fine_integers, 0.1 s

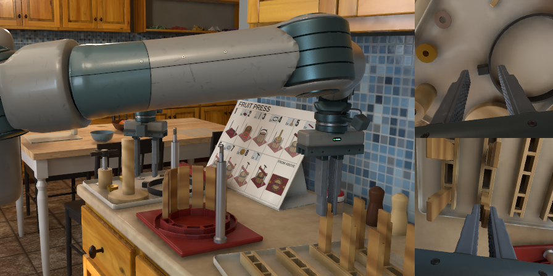R 696 -253 117, 0 0 -100, -96 26 0, 13. L 597 433 53, 0 0 -100, 70 -71 0, 46. Base. Camera -26 -955 443, 51 84 -18, 85 -52 1
69594,-25309,11709,19047,-24955,-10,1316,59729,43338,5336,29046,11963,34,4627,0,0,0

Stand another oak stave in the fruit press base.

69570,-25297,11436,19066,-24924,2,0,59686,43360,5342,29043,11964,41,4627,5,-2,1
